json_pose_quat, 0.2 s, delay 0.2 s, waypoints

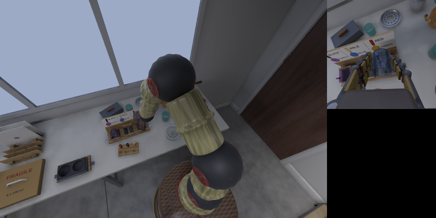R 601 102 1008, 58 7 -81, -20 -95 -22, 54. Base. Camera 45 162 1807, 55 -25 -80, -41 -91 0
{"arm": {"position": [0.601, 0.102, 1.008], "rotation": [0.078, -0.943, 0.132, -0.296], "gripper": 0.054}, "base": [0.000, 0.000, 0.000]}

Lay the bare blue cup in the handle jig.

{"arm": {"position": [0.594, 0.186, 0.975], "rotation": [0.075, -0.902, 0.084, -0.418], "gripper": 0.048}, "base": [0.001, -0.001, 0.000]}
